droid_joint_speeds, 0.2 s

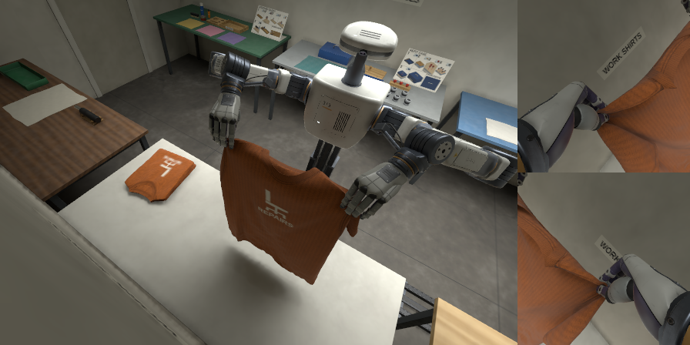R joints 111 53 -79 100 -98 61 -152, 624 -184 700, 34 16 -93, 84 39 37, 0, tips 16 41 124, 22 52 126, 4 47 126, -12 47 122, -28 49 110. L joints 118 53 -89 100 86 -57 29, 625 182 700, 33 -16 -93, -84 39 -37, 0, tips 12 -43 124, 21 -51 126, 2 -50 127, -12 -46 121, -27 -49 109. Torso joints 923. Base. Camera 1016 132 1183, -56 -30 -77, -54 84 7

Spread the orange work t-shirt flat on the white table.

[0.25, -0.09, 0.14, -0.14, 0.24, 0.33, -0.07, 1.00, 0.000, 0.000, 0.000, 0.000, 0.000, 0.000, 0.000, 0.000, 0.000, 0.000, 0.000, 0.000, 0.000, 0.000, 0.000, 0.21, -0.08, 0.17, -0.15, 0.25, -0.33, -0.10, 1.00, 0.000, 0.000, 0.000, 0.000, 0.000, 0.000, 0.000, 0.000, 0.000, 0.000, 0.000, 0.000, 0.000, 0.000, 0.000, -0.001, 0.000, 0.000, 0.00]
